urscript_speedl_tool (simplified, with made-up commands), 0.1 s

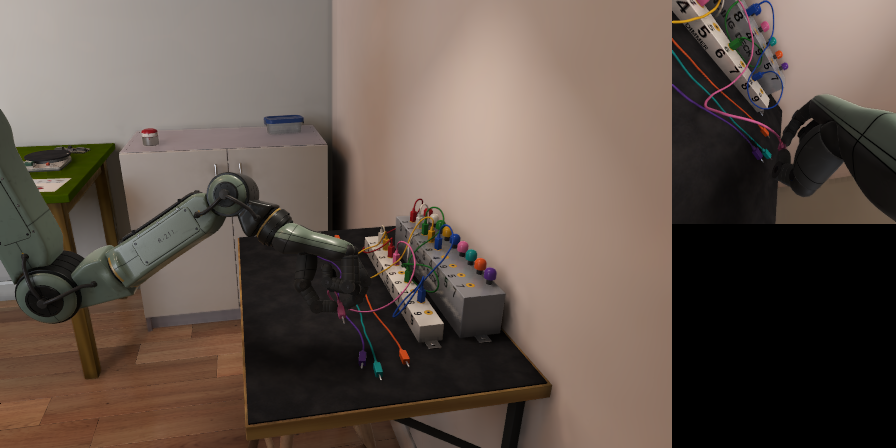R 12 446 715, 25 86 -44, 97 -24 8, 0, tips 23 42 128, 27 68 131, 8 54 75, -14 52 67. Base. Camera 529, 0 38 93, 100 0 0

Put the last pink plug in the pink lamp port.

speedl(in_tool([0.056, 0.096, -0.081, 0.03, 0.45, 0.53]), a=5)
rq_move(255)
set_thumb([0.004, 0.022, -0.011])
set_index([0.006, -0.021, -0.022])
set_middle([0.000, 0.000, 0.000])
set_ring([0.000, 0.000, 0.000])
set_base([0.000, 0.000, 0.00])
